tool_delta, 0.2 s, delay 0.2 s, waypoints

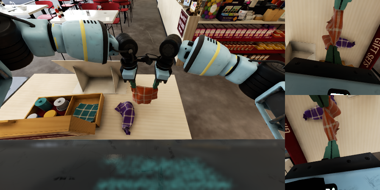R 66 393 375, -18 98 -1, 0 1 100, 2. L -46 394 378, 7 100 0, -11 1 -99, 2. Base. Head 0 52. Camera 623, 0 78 62, 100 0 0

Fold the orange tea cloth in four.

R489504506500500500499 L508494509500500500498 B500500500 E499500
